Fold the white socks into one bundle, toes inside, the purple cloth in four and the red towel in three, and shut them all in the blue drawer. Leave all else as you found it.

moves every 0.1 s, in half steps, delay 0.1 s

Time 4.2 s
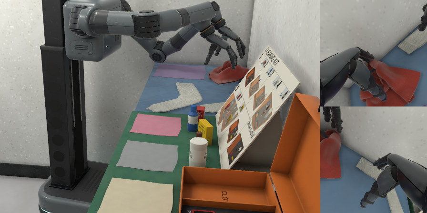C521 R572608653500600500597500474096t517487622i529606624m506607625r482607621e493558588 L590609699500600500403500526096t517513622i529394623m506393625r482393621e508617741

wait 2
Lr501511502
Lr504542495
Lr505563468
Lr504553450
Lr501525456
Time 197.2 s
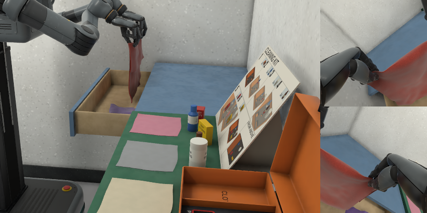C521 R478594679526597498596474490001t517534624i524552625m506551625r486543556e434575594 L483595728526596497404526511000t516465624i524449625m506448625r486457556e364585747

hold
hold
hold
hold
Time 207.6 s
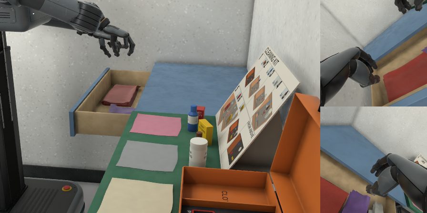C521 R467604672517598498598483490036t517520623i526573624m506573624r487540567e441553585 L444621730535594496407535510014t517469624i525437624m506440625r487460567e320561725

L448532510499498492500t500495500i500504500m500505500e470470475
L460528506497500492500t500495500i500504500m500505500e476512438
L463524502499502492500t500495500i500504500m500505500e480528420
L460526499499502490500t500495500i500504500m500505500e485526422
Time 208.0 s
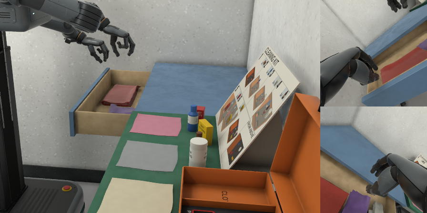C521 R467604672517598498598483490036t517520623i526573624m506573624r487540567e441553585 L433628732541591496409541509003t517463624i525441625m506446625r487460567e314559713

L452536502497502486500t500495500i500505500e492522429
L451544506498502482500t500496500i500505500e503532423
L458556506498502477500i500505500e520552419
L467574503497502473500t501492497i500503499m500504498r500500499e541566435
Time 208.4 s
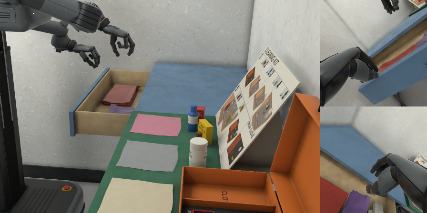C521 R467604672517598498598483490036t517520623i526573624m506573624r487540567e441553585 L423638732553585495416553509000t517459624i524446625m506448625r487460567e315567696

L489582500497500473500t501486495i500506498m500506497r500500497e547562477
L515580499496500478500t501491497i500503498m500504498e548558511
L538566499497500484500t500496499i500502499m500501499r500500497e551554518
L559542494499500490500t501497499i500501499r500500497e550548514
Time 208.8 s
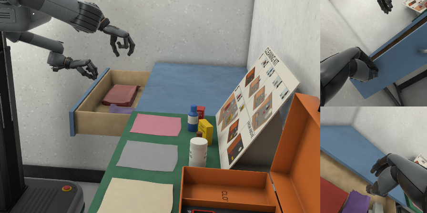C521 R467604672517598498598483490036t517520623i526573624m506573624r487540567e441553585 L426654732567574493426567507000t517457623i524446624m506450624r487460564e327581694

L573524491501500491500e543536525
L583514490500500494500r500499498e542530534
L587514489499500496500e546530528
L592512489500500494500e553534519
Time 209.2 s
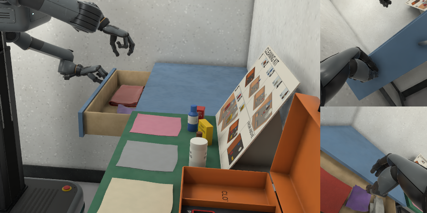C521 R467603672518598498598482490036t517520623i526573624m506573624r487540567e441553585 L443658730571570492431572507000t517458624i524446624m506451624r487459561e336588699

L590510490500500494500i500502500
L590508490500500494500
L586508491499500492500
L588508490500500487500i500502499
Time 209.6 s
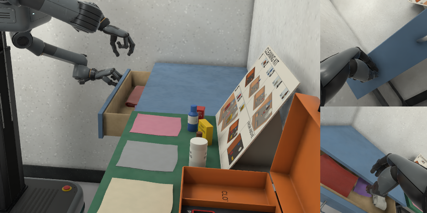C521 R467603672517598498598482490036t517520623i526573624m506573624r487540567e441553585 L462660728576565492436576506000t517458624i524446625m506450624r487459561e350596701

L588506490499500485500e580526506
L590506490499500485500
L586506491499500485500
L582506492497500486500
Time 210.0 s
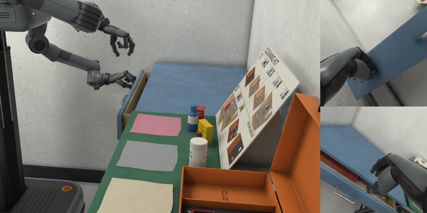C521 R467603672517598498598482490036t517520623i526573624m506573624r487540567e441553585 L481661726583555491445584506000t517458624i524447624m506450624r487459561e369601702

L574504493499500490500
L561502493500500494500t500497499
L547500494
L537500498t500497498
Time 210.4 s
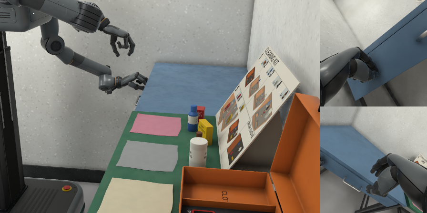C521 R467604672517598498598483490036t517520623i526573624m506573624r487540567e441553585 L494662724586550490451587505000t517458624i524448624m506450624r487459561e384601703

L533500497i500500501
L531500498
L531500498i500499500
L531500498
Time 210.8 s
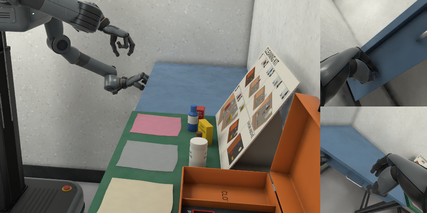C521 R467603672517598498598482490036t517520623i526573624m506573624r487540567e441553585 L501662724586550490451587505000t516459623i524448624m506450624r487459561e390601704

L525500500
L517500500
L511500500
Li500498501
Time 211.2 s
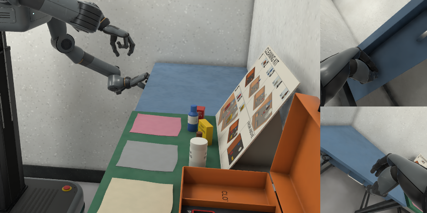C521 R467603672517598498598482490036t517520623i526573624m506573624r487540567e441553585 L504662723586550491450587505000t516459623i524449623m506451623r487459561e393600704

Lt500496499
hold
Lt500496499i500497501
Rt500493500i501506500m500507500 L501502502t500500499i501494502m500497501r500500501e496500508
Rt500488500i501512500m500512500 L489500504t500514501i501483503m500486502r500501503
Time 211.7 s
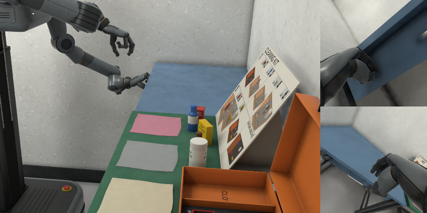C521 R467603672517598498598482490038t517519623i526574624m506574624r487540567e441553585 L504662723586550491450587505000t516460623i524449623m506450624r487459561e393600705

L466496506t500529501i502474503m500470502r500501505
L439492507501500502500t500532500i503472501m500469500r500501505
L418490508501500504500t500522499i502480499m500478499
L414482509501500502500i501488499m500484499
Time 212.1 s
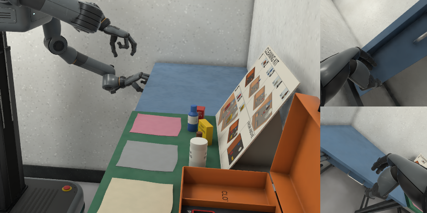C521 R467604672517598498598483490059t517509623i527585624m506585624r487540567e441553585 L493660725585551491449586506054t516490624i527419626m506419625r487460566e379602702

L412482508501500508500t500503500m500495500e402492494
L418468508501500515500i500498500m500499500e391480502
L423452510501502521500e384468513
L429438508502502525500i500501500e381450542
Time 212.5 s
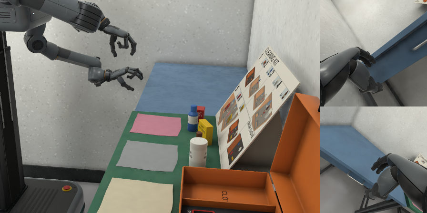C521 R467604672517598498598483490060t517508623i527585624m506585624r487540567e441553585 L474653727579561492440579506062t516493623i527414625m506414625r487460567e355597702

L442442503504500522500t501499500e399444557
L460458501502500516500e434452548
L481476500499500509500e466470531
hold
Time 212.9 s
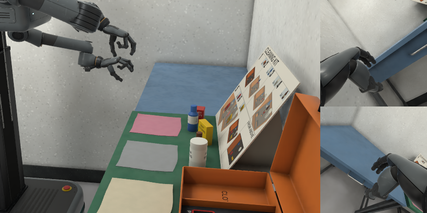C521 R467603672517598498598483490060t517508623i527585624m506585624r487540567e441553585 L464644728570571492430571507061t517492623i527415625m506414625r487460567e339587713

L500498500
hold
hold
hold
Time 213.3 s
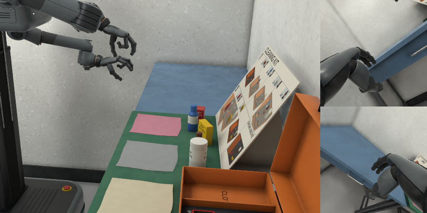C521 R467604672517598498598483490060t517508623i527585624m506585624r487540567e441553585 L464644728570571492430571507061t517492623i527415625m506414625r487460567e339587713

hold
hold
hold
hold
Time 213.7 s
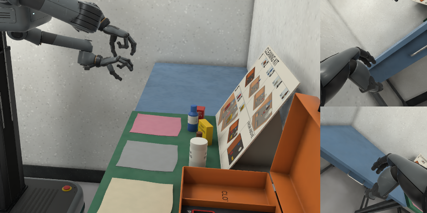C521 R467604672517598498598483490060t517508623i527585624m506585624r487540567e441553585 L464644728571570492430571507061t517492623i527415625m506414625r487460567e339587713

hold
hold
hold
hold
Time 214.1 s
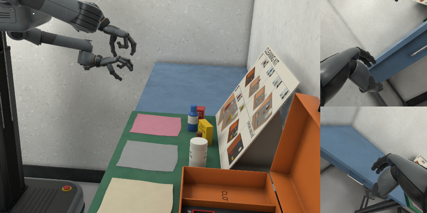C521 R467604672517598498598483490060t517508623i527585624m506585624r487540567e441553585 L464644728571570492430571507061t517492623i527415625m506414625r487460567e339587713

done
